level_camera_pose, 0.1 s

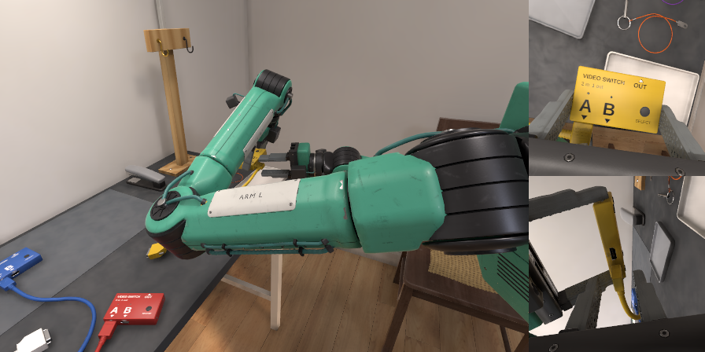R 1 348 704, -97 12 23, 14 99 8, 35. L -28 342 750, -23 94 24, 41 -14 90, 90. Camera 476, 0 47 88, 100 0 0
R500587426403512523514599508035 L493585437477594524541486590090

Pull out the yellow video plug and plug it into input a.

R506586425 L492585437478594525543487590080
